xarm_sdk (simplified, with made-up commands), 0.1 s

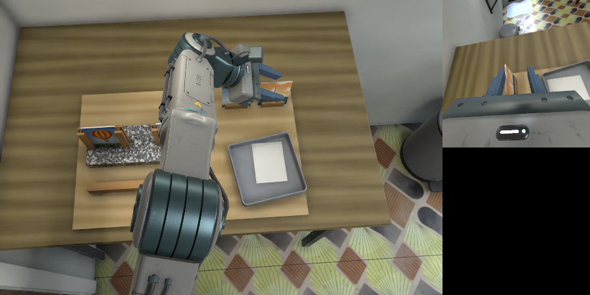R 690 -305 141, 5 -78 -62, -99 1 -10, 42. Base. Camera 257 -158 893, 37 -2 -93, -6 -100 0
arm.set_servo_cartesian([690.4, -305.2, 140.8, -170.9, -50.8, -97.9])
arm.set_gripper_position(326)
base.move(0.0, 0.0, 0.0)

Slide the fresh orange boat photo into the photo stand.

arm.set_servo_cartesian([711.5, -313.5, 145.5, -178.6, -52.3, -90.9])
base.move(-0.2, 0.0, 0.0)
